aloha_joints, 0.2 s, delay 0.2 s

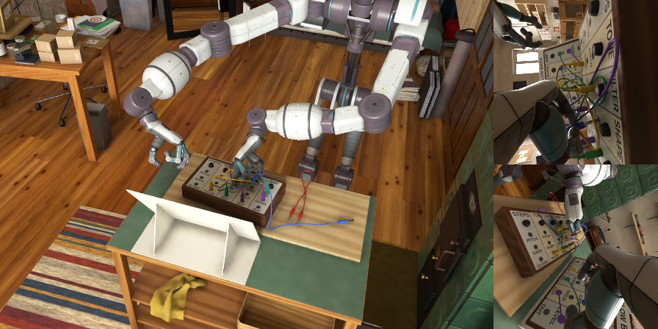R joints 88 40 -84 32 134 -77 -134, 880 -453 1006, 48 14 -87, -27 96 0, 35, tips 23 20 140, 23 96 142, 9 54 93. L joints 76 0 -99 79 -2 -90 38, 737 -174 927, 54 67 -51, -81 58 -9, 0, tips 23 -43 134, 27 -69 137, 9 -56 79. Torso joints 554. Base. Camera 1869 211 2044, -71 -26 -66, -38 92 4
[1.320, -0.001, -1.733, 1.375, -0.031, -1.572, 0.660, 0.00, 0.023, -0.043, 0.134, 0.027, -0.069, 0.137, 0.009, -0.056, 0.079, 1.529, 0.699, -1.473, 0.558, 2.345, -1.337, -2.346, 0.29, 0.023, 0.020, 0.140, 0.023, 0.096, 0.142, 0.009, 0.054, 0.093, 0.554, 0.000, 0.000, 0.000]

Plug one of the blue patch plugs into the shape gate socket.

[1.322, -0.006, -1.728, 1.361, -0.008, -1.559, 0.629, 0.00, 0.025, -0.055, 0.128, 0.029, -0.058, 0.130, 0.009, -0.055, 0.078, 1.529, 0.698, -1.473, 0.556, 2.346, -1.337, -2.346, 0.30, 0.023, 0.020, 0.140, 0.023, 0.097, 0.141, 0.009, 0.054, 0.093, 0.554, 0.000, 0.000, 0.000]
